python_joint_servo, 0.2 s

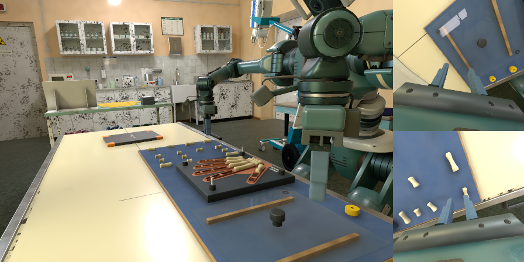R joints 95 86 -109 123 83 -78 -131, 335 -370 792, 0 1 -100, -18 -98 -1, 25. L joints 94 63 -94 89 -88 89 -21, 488 384 869, 0 0 -100, -72 -69 0, 46. Torso joints 292. Base. Camera 783 657 1034, -35 -91 -21, -93 37 -4
right.servo_j([1.656, 1.498, -1.898, 2.150, 1.448, -1.359, -2.294])
right.gripper.move(0.025)
left.servo_j([1.648, 1.101, -1.646, 1.548, -1.533, 1.560, -0.358])
left.gripper.move(0.046)
torso.move(0.292)
base.move(0.000, 0.000, 0.000)

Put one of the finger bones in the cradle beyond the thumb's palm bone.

right.servo_j([1.616, 1.522, -1.917, 2.115, 1.411, -1.310, -2.352])
